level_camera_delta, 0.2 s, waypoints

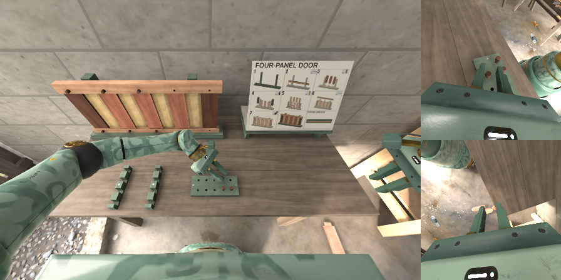R 437 358 144, 0 100 0, 19 0 98, 24. L 48 539 248, 71 57 -41, -50 1 -87, 24. Base. Head 0 51. Camera 606, 0 78 62, 100 0 0

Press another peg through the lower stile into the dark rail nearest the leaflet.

L499512503500500500500 B500500500 E499499
